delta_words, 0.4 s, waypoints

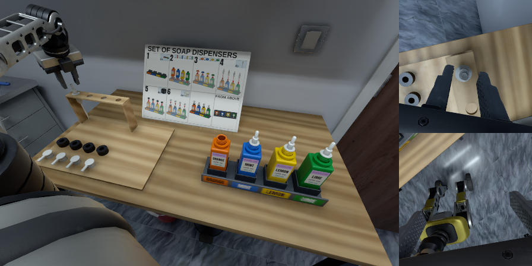R 331 25 5, 0 100 0, 80 0 -60, 110. L -464 283 583, -27 94 21, 63 1 78, 32. Base. Head 37 42. Camera 469, 0 67 74, 100 0 0

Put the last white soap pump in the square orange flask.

R right 0 L down 26 tipaway 0 B500500500 E499499
